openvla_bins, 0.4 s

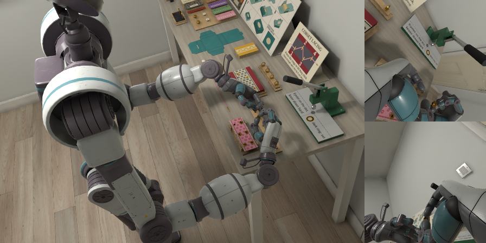R 303 -26 1546, -23 -63 74, 56 -71 -43, 2, tips 24 38 133, 28 67 135, 9 55 84. L 290 -52 1583, 26 71 -66, -80 -22 -55, 11, tips 25 -36 134, 26 -80 136, 9 -55 93. Base. Camera 1293, -17 -67 -72

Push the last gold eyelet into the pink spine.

111 126 139 78 144 145 1 128 128 128 128 128 128 128 128 128 119 114 140 179 150 131 25 128 128 128 128 128 128 128 128 128 128 128 128
